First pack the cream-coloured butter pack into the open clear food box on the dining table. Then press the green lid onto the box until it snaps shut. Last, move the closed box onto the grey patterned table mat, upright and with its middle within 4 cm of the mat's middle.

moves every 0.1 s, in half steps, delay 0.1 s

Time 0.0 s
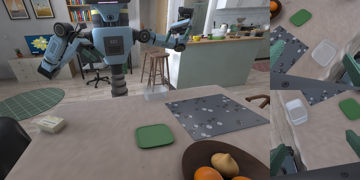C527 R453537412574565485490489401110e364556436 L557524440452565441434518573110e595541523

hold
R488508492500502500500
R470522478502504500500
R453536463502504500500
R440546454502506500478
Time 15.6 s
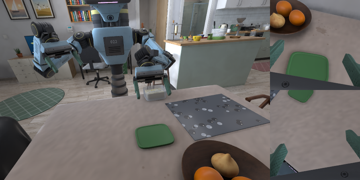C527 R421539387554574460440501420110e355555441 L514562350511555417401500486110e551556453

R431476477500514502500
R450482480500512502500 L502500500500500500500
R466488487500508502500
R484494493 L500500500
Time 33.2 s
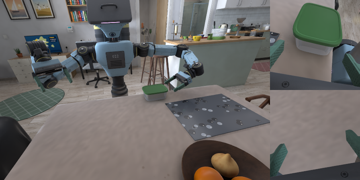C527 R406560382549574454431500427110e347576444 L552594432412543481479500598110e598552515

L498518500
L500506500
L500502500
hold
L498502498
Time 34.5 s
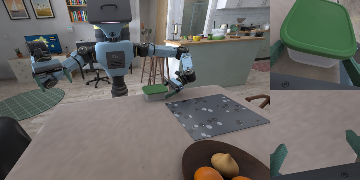C527 R406560382549574454431500427110e347576444 L537602429412544482481500598110e597556510

L468500493
L474500494
L485500497
hold
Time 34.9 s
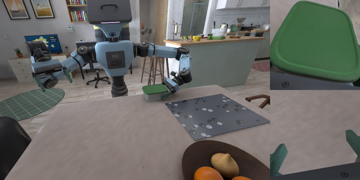C527 R406560382549574454431500427110e347576444 L531603428412544483481500598110e597557507

hold
L500500500500500500494
hold
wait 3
L500500500500500500494
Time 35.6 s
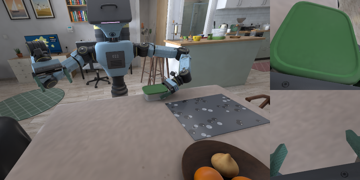C527 R406560382549574454431500427110e347576444 L531603428412544482481500598105e597557507

L500500500500500500494
hold
L500498500500500500494
L502476500
L505450497500498500500
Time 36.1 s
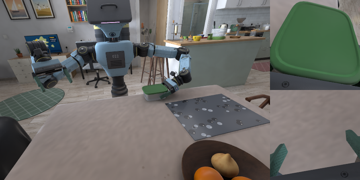C527 R406560382549574454431500427110e347576444 L531603428412544482481500598104e597557507

L528446479498488500500
L557460461498476500500
L576478448500468502500
L582490445500466502500
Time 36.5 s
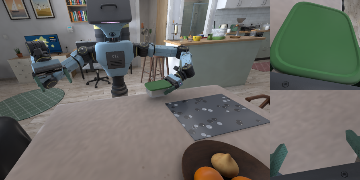C527 R406560382549574454431500427110e347576444 L539593422415544472469501595104e597554510

L584496444498466500500
L584498446498466500500
L584498444500464500500
L584498444500466500500
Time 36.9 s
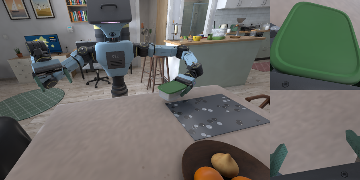C527 R406560382549574454431500427110e347576444 L555592411423544453448500585104e597554511

L584496446498466500500
L584498446498466500500
L587498448498464500500
L585496448498466500500e497496478
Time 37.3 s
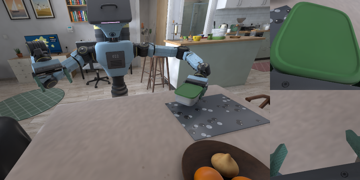C527 R406560382549574454431500427110e347576444 L574592399438544435428500569104e597555508

L581496449500466500500e496500472
L577496452500468500500e495504468
L560512464498476500500
L542522476498484500500
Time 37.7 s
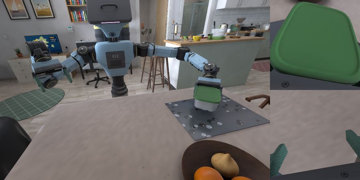C527 R406560382549574454431500427110e347575444 L593592386458544421412500547104e596556500

L522532489500490500500
L507526496
L500516500
L498504500
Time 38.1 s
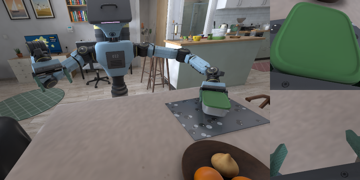C527 R406560382549574454431500427110e347576444 L597598384463544418409500541104e595558499

hold
hold
hold
L498502500
L500506500
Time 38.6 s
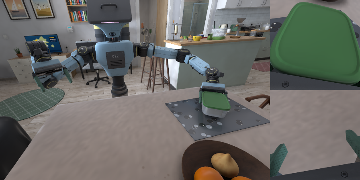C527 R406560382549574454431500427110e347576444 L597599384463544418409500541104e595558498

L500508500
L500508500498500500500
L500508500
L500508500
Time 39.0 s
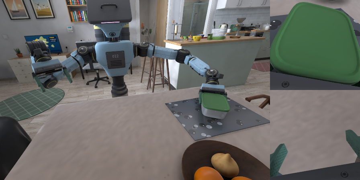C527 R406560382549574454431500427110e347576444 L597601384463544418409500541104e595559498

L500510500
L500510502
L500498500500500500500
hold
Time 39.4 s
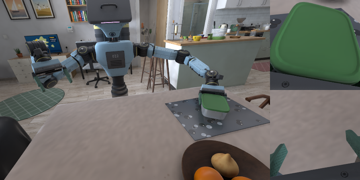C527 R406560382549574454431500427110e347576444 L597602383463543418409500541104e594560498

hold
hold
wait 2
L500500500502500498510
hold
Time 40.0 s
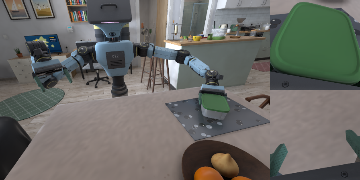C527 R406560382549574454431500427110e347576444 L597602383463543418409500541104e594560498

L500502502
L506502519
L517498541
L525496558
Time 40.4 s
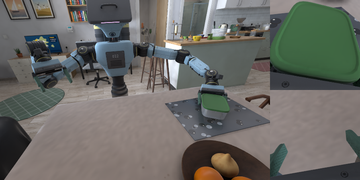C527 R406560381549574454431500427110e347576444 L598602385463544418409500541110e595560499

L528496561
L526482560
L522462554
L521446547
